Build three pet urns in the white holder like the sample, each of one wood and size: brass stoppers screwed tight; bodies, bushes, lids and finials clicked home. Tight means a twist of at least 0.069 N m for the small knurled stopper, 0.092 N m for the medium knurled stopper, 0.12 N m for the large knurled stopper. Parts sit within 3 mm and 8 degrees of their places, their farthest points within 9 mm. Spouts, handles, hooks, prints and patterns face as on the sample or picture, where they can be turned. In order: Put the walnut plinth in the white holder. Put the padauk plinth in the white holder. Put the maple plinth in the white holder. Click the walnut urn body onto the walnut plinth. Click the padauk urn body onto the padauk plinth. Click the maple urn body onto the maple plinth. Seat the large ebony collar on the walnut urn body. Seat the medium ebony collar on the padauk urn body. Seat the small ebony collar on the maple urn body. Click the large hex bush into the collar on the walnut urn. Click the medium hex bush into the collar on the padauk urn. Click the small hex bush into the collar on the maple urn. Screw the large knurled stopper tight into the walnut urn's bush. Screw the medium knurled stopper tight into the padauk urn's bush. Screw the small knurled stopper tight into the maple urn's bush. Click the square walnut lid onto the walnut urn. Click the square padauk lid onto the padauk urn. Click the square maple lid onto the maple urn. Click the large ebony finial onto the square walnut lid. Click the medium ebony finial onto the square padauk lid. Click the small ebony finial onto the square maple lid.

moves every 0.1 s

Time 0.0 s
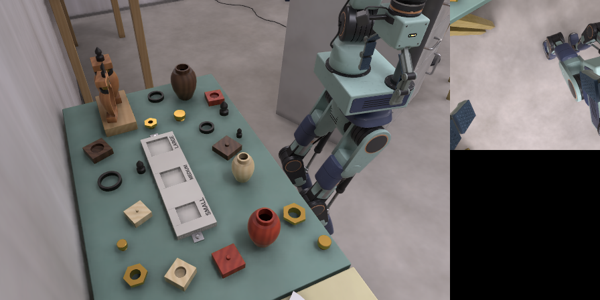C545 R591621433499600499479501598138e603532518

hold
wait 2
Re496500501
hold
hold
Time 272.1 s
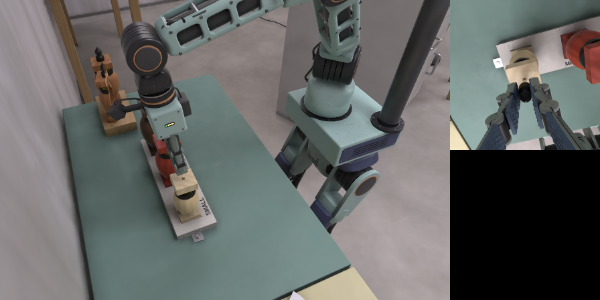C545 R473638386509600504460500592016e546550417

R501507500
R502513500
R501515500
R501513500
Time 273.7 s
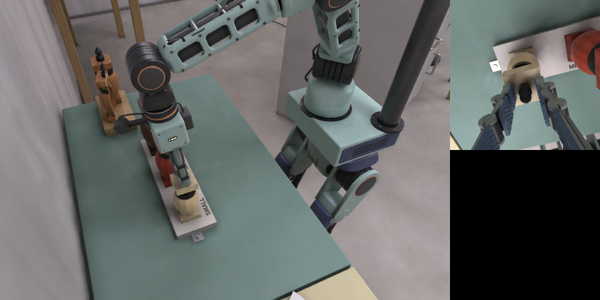C545 R474647387509599505460499592030e545551415

hold
hold
R500491500
R500480500500500500540
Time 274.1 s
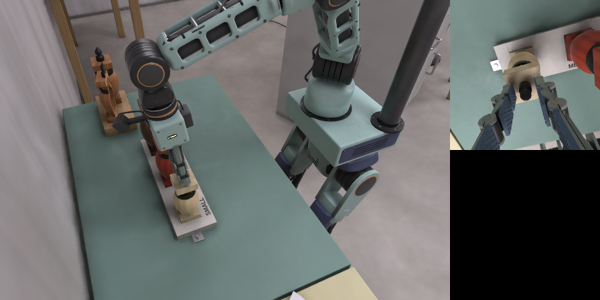C545 R474644386509599505460499592030e545551415

R501471501499500500540
R504468503499500500540
R513473510499500501540
R524480518499500503540e528478524
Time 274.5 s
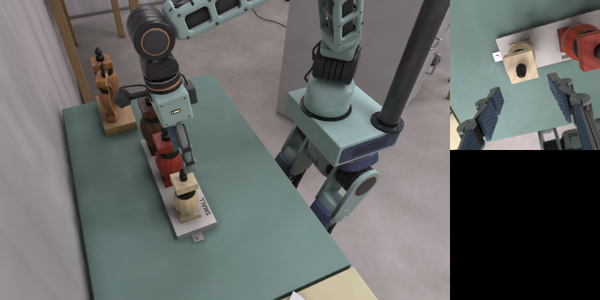C545 R478632389508600503460500592073e549546421

R534486525499500504534
R538489528499500504500
R538491529499500504500
R534493527499500503500
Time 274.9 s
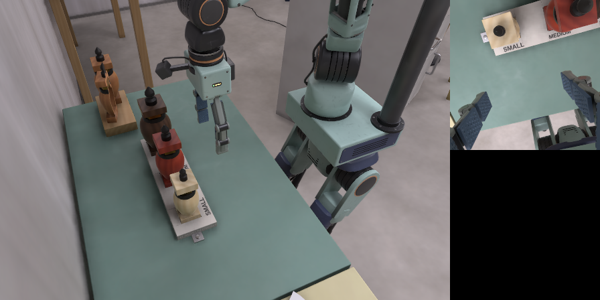C545 R494627401501600500460500592100e564535442

R525495520
R515496512500500500500
R507498505
hold
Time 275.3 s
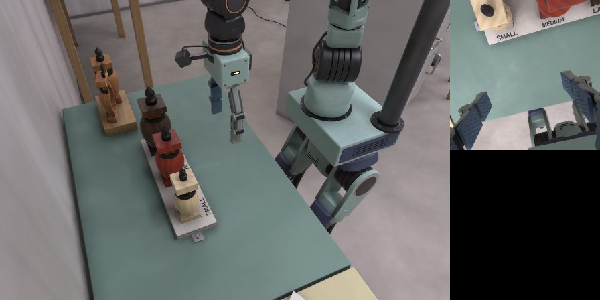C545 R500626406500600499460501592100e567532458

R500500500
hold
hold
hold
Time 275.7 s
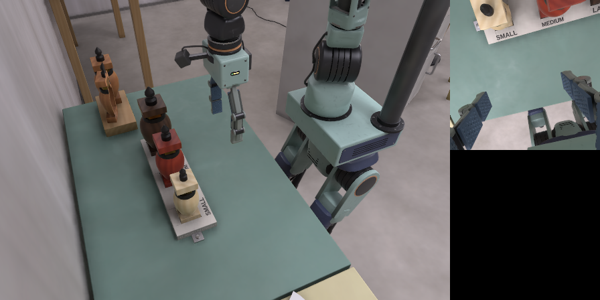C545 R499626406500600500460500592100e567532457

hold
hold
hold
hold
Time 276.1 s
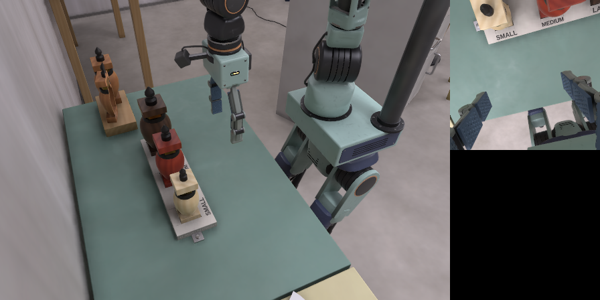C545 R499626406500600500460500592100e567532457

hold
hold
hold
hold
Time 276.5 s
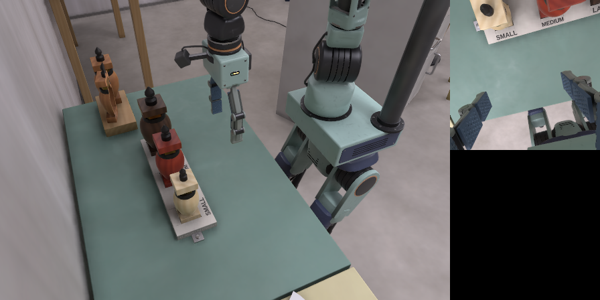C545 R499626406500600500460500592100e567532457

done
